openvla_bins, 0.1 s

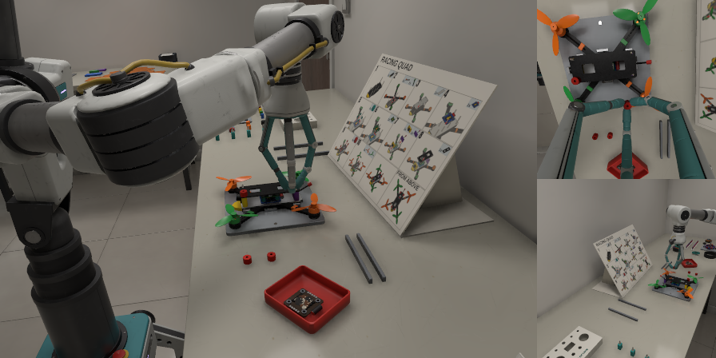R 45 12 785, 8 90 42, 87 14 -47, 9, tips 0 -10 199, 11 6 199, -9 6 199. Base. Camera 428, -8 -90 -42

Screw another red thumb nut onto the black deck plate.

129 122 139 125 90 111 0 128 128 128 128 128 128 128 128 128 128 128 128
